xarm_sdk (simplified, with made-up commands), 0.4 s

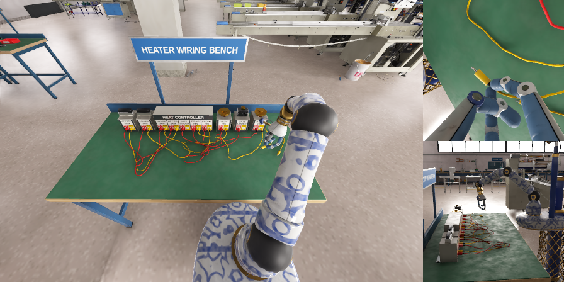R 519 -159 104, -19 26 -95, 51 -80 -32, 13, tips 0 28 99, 7 -1 142, -8 -1 142. Base. Head 0 49. Camera 18 151 712, 66 0 -75, 0 -100 0
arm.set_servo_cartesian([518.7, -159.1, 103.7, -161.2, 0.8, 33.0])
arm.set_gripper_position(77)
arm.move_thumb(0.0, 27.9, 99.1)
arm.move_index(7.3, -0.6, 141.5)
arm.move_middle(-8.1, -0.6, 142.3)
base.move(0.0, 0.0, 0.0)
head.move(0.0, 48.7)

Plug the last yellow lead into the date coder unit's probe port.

arm.set_servo_cartesian([534.8, -113.2, 108.7, -159.5, 0.7, -5.9])
arm.set_gripper_position(0)
arm.move_thumb(0.0, 27.8, 99.1)
arm.move_index(-4.6, -1.3, 134.9)
arm.move_middle(3.9, -1.4, 135.6)
base.move(-0.1, 0.0, 0.0)
